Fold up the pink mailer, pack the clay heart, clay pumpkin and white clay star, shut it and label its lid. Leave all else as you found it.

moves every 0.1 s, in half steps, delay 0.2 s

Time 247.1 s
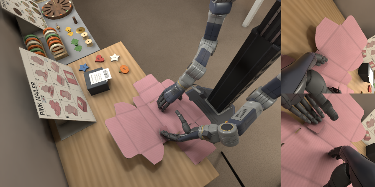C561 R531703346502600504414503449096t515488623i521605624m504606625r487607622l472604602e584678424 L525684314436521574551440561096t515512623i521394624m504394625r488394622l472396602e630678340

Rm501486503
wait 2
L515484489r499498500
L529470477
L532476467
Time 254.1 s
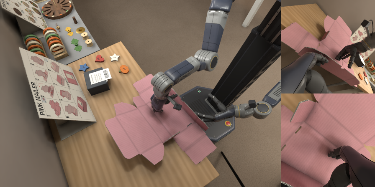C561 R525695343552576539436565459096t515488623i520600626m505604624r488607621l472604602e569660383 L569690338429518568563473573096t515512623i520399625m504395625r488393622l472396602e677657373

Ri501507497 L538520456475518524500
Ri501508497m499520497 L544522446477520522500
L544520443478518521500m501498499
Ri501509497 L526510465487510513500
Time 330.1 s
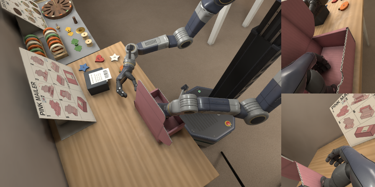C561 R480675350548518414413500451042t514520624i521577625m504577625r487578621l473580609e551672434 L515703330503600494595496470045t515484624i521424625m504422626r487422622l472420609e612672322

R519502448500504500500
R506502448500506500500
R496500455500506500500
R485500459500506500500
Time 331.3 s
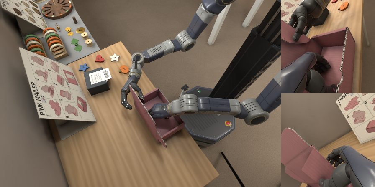C561 R486675334545517413411500454048t516514625i521577625m504577625r487578621l473580609e554673430 L515703330503600495595496470046t515484624i521423625m504422626r487422622l472420609e612672322

R462500549t500500499
R473500530t500499500
Rt500498500
R500500500
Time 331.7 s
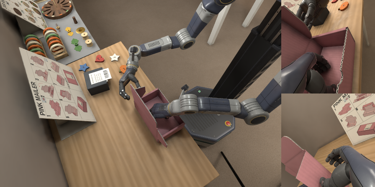C561 R482675349547517414412500452044t515518625i521577625m504577625r487578621l473580609e552672434 L515703330503600495595496470046t515484624i521423625m504422626r487422622l472420609e612672322

hold
hold
hold
R502500501
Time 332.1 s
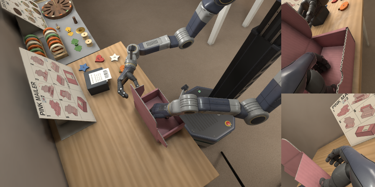C561 R481675350547518414412500452046t515517625i521577625m504577625r487578621l473580609e551672434 L515703330503600495595496470046t515484624i521423625m504422626r487422622l472420609e612672322

hold
R500500503
hold
hold
hold
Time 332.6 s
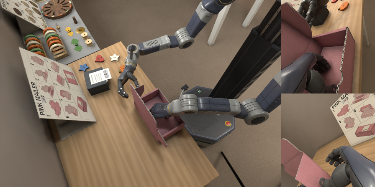C561 R481675350547518414412500452046t515517625i521577625m504577625r487578621l473580609e552672434 L515703330503600495595496470046t515484624i521423625m504422626r487422622l472420609e612672322

R523490535505494512500 L516502505
R547482569513488526500 L520474501
R554480576514484530500 L523446491
R555480566514482530500 L527426476i499503500
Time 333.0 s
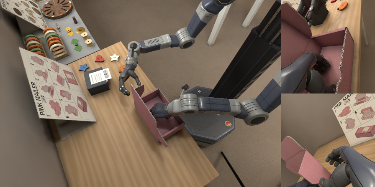C561 R484674355548523416414496449046t515516625i521577625m504577625r487578621l473580609e553673435 L517702330506600495595493469048t515484624i522418626m504422626r487422622l472420609e612672322

R549488548516484531500 L535426461i498505499
R543494530516486531500 L536432450501498498500
R541498516516486531500 L533452450512494502500
R543500507516486531500 L526468452522488505500i500501500
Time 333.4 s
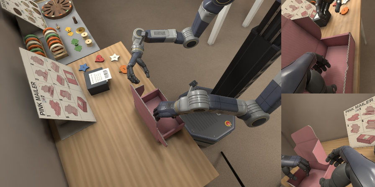C561 R494672368549544425422483439046t515516625i521577625m504577625r487578621l473580609e561675438 L523687324506600494595492469047t515484624i521421626m504422626r487422622l472420609e611671319

R544502500514486530500 L524476455527484504500
R545502493513488531500 L524478458527484504500
R544502484515488533500 L523480459526484506500
R543502479516488531500 L521482458526484506500
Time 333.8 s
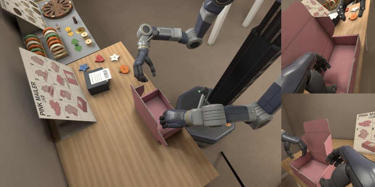C561 R503673370544563436434474430046t515516625i521577625m504577625r487578621l473580609e566676438 L529680314503599511597500478046t515484624i521423625m504422626r487422622l472420609e614671317

R540502476514488530500 L521484458526484506500
R536502472514488530500 L522486461526484506500
R529502467517488530500 L522490464527484504500
R527502460518488528500 L519492464527484504500
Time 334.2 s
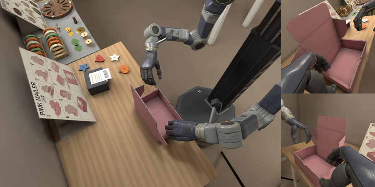C561 R512674365531579447448468421046t515516625i521577625m504577625r487578621l473580609e572678437 L533676306495595531599508491046t515484624i521423625m504422626r487422622l472420609e616672317

R524504452521490525500 L518494463526484506500
R524506445524490525500 L515498460526484506500
R523508441524490525500e453492500 L513498456526484506500
R521510440524490525500 L508498455526484506500
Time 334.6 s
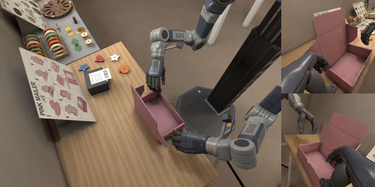C561 R516675358520590461460471413046t515516625i521577625m504577625r487578621l473580609e570677436 L536674299488588547599512503046t515484624i521423625m504422626r487422622l472420609e619672316

R516516443525488523500 L505498453526484506500e504494483
R510522446525488520500 L501498452526484506500
R501536449527488514500 L495500452526484506500
R491554451528488507500 L493502455526484506500
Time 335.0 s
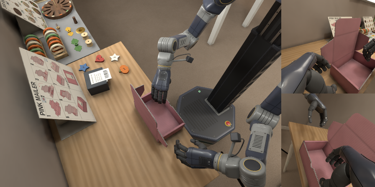C561 R520679344503598483474484405046t515516625i521577625m504577625r487578621l473580609e558675434 L537673288476574563597514520046t515484624i521423625m504422626r487422622l472420609e619672314

R481572454529488503500 L489502457526482506500
R475578458526490503500 L486502460525482505500
R483562476514494501500 L482502465525484505500
R495540493 L476502470526484506500
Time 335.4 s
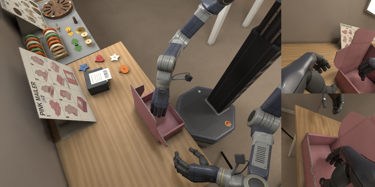C561 R518690334499600503482502402046t515516625i521577625m504577625r487578621l473580609e545668426 L535673279466560572593513533046t515484624i521423625m504422626r487422622l472420609e618670311

R499528502 L463504475526484506500
R499524502 L450506479526484506500
R502522504 L433508487526484506500
R506518505 L425510493526482506500
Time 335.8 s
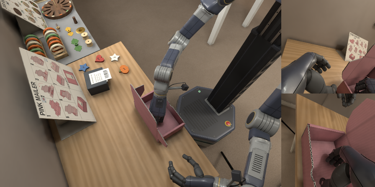C561 R515702331498600509485509402046t515516625i521577625m504577625r487578621l473580609e543667423 L527674271453541578587508548046t515484624i521423625m504422626r487422622l472420609e615668308

R509522508 L435510506523484506500
R510528510i501502501 L450508523519488505500
R511528512506498499500 L463504542515496504500
L475502552509502505500
